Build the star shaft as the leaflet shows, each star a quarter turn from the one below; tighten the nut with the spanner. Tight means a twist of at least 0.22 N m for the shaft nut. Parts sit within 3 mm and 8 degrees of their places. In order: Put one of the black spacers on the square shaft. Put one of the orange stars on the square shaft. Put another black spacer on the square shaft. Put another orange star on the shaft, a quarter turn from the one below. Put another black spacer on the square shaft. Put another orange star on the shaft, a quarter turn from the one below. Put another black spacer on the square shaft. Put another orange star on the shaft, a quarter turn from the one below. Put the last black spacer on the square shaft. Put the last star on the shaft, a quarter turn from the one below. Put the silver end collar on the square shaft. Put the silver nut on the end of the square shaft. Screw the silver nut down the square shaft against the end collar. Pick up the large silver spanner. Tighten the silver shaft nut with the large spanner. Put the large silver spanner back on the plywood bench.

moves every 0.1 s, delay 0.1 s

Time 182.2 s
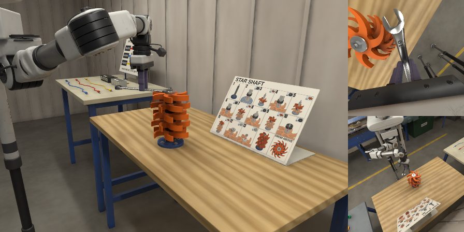C517 R475551489499600501467500405019e454500400

R528513451499511499500e476505468
R528517453500511500500e477507471
R527522454500511500500e480511475
R526525455500511500500
R525528457500510500500
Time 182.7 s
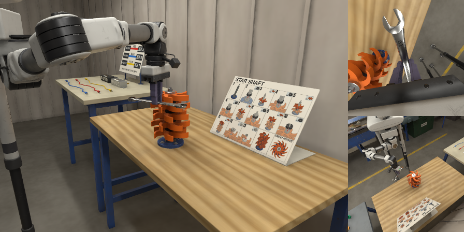C517 R487559467500600500452500412019e445504388

R525529457500510500500
R525530457499510500500
R525529457499510499500
R525529458500510499500
R525529457500510499500
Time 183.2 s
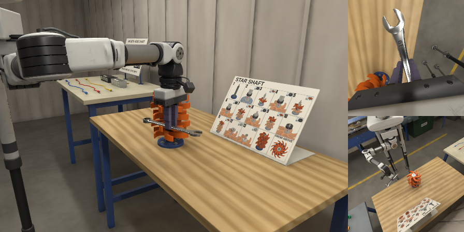C517 R500574446500600500437500422019e438512380

R525530457500510500500
R525529457499510500500
R525529458499510500500
R525529457500510499500
R525529457500510499500
